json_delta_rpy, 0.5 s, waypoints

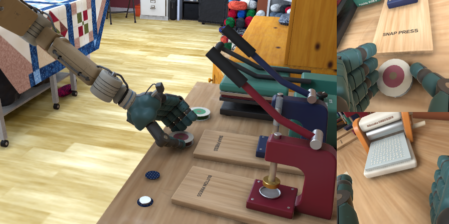R 648 -276 111, 36 84 -40, 81 -49 -31, 156, tips 0 -96 181, 43 93 184, 14 93 184, -14 93 184, -43 93 184. L 360 607 40, 71 41 -58, 29 -91 -29, 62, tips 0 48 180, 43 -40 184, 14 -40 184, -14 -40 184, -43 -40 184. Camera 817 -378 609, -41 81 -42, 89 45 0

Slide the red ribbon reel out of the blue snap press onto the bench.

{"right": {"position": {"x": 0.3, "y": -0.6, "z": -0.5}}, "left": {"position": {"x": 0.0, "y": 0.6, "z": -3.8}, "rotation": {"roll": -0.8, "pitch": 0.0, "yaw": 0.2}, "grip": 0.44, "thumb": {"thumb_x": 0.0, "thumb_y": 3.7, "thumb_z": -0.1}, "index": {"index_x": 0.0, "index_y": -3.0, "index_z": -0.1}, "middle": {"middle_x": 0.0, "middle_y": -3.8, "middle_z": 0.0}, "ring": {"ring_x": 0.0, "ring_y": -3.8, "ring_z": 0.0}, "little": {"little_x": 0.0, "little_y": -4.2, "little_z": -0.1}}}
